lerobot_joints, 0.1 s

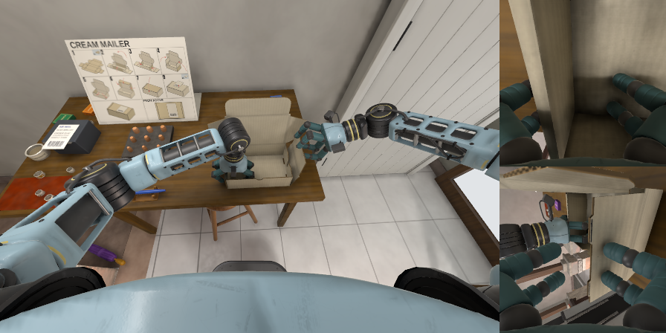R joints 82 62 -106 93 -25 53 -99, 467 -143 135, -2 88 -47, 3 -47 -88, 40, tips 19 -28 113, 19 28 112, -19 28 113, -19 -28 112. L joints 52 21 -72 94 -128 98 -22, 434 58 10, 2 9 -100, 5 -99 -9, 61, tips 18 39 121, 19 -38 120, -19 -38 120, -19 37 120. Torso joints 675. Base. Head 0 58. Camera 119 -1 581, 53 0 -85, 0 -100 0
{"right_j1.pos": 82.5, "right_j2.pos": 62.1, "right_j3.pos": -105.8, "right_j4.pos": 93.4, "right_j5.pos": -24.6, "right_j6.pos": 52.6, "right_j7.pos": -98.5, "right_grip.pos": 35, "right_thumb_x.pos": 18.5, "right_thumb_y.pos": -28.1, "right_thumb_z.pos": 112.7, "right_index_x.pos": 18.6, "right_index_y.pos": 27.7, "right_index_z.pos": 111.9, "right_middle_x.pos": -18.6, "right_middle_y.pos": 28.5, "right_middle_z.pos": 112.7, "right_ring_x.pos": -18.6, "right_ring_y.pos": -27.9, "right_ring_z.pos": 112.4, "left_j1.pos": 52.0, "left_j2.pos": 20.8, "left_j3.pos": -72.5, "left_j4.pos": 93.5, "left_j5.pos": -128.3, "left_j6.pos": 97.7, "left_j7.pos": -21.6, "left_grip.pos": 54, "left_thumb_x.pos": 18.1, "left_thumb_y.pos": 38.7, "left_thumb_z.pos": 120.6, "left_index_x.pos": 18.6, "left_index_y.pos": -38.2, "left_index_z.pos": 120.1, "left_middle_x.pos": -18.6, "left_middle_y.pos": -38.3, "left_middle_z.pos": 119.7, "left_ring_x.pos": -18.6, "left_ring_y.pos": 36.5, "left_ring_z.pos": 119.8, "t1.pos": 674.8, "forward.pos": 0.0, "left.pos": 0.0, "turn_left.pos": 0.0, "pan.pos": 0.0, "tilt.pos": 58.0}

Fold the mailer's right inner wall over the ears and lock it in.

{"right_j1.pos": 84.8, "right_j2.pos": 66.3, "right_j3.pos": -106.2, "right_j4.pos": 90.7, "right_j5.pos": -31.0, "right_j6.pos": 56.7, "right_j7.pos": -100.9, "right_grip.pos": 35, "right_thumb_x.pos": 18.6, "right_thumb_y.pos": -28.4, "right_thumb_z.pos": 113.0, "right_index_x.pos": 18.6, "right_index_y.pos": 27.6, "right_index_z.pos": 111.8, "right_middle_x.pos": -18.6, "right_middle_y.pos": 27.7, "right_middle_z.pos": 111.9, "right_ring_x.pos": -18.6, "right_ring_y.pos": -28.0, "right_ring_z.pos": 112.3, "left_j1.pos": 51.9, "left_j2.pos": 19.7, "left_j3.pos": -74.0, "left_j4.pos": 91.5, "left_j5.pos": -129.8, "left_j6.pos": 97.9, "left_j7.pos": -21.2, "left_grip.pos": 56, "left_thumb_x.pos": 18.2, "left_thumb_y.pos": 41.3, "left_thumb_z.pos": 120.6, "left_index_x.pos": 18.6, "left_index_y.pos": -37.9, "left_index_z.pos": 120.0, "left_middle_x.pos": -18.6, "left_middle_y.pos": -38.6, "left_middle_z.pos": 119.7, "left_ring_x.pos": -18.6, "left_ring_y.pos": 45.9, "left_ring_z.pos": 123.7, "t1.pos": 673.9, "forward.pos": 0.0, "left.pos": 0.0, "turn_left.pos": 0.0, "pan.pos": -0.1, "tilt.pos": 57.9}
